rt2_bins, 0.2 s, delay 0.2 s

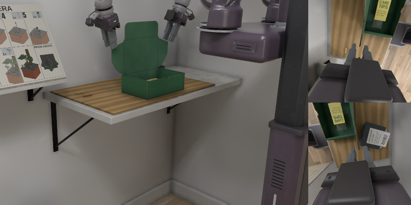R 568 -177 217, 13 33 -93, 99 1 14, 25. L 564 176 220, 13 -33 -94, -99 -1 -14, 23. Base. Camera -562 1142 434, 65 -70 -29, -73 -68 3

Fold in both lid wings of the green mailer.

0 128 132 117 128 133 128 212 128 124 117 128 133 128 208 128 128 128
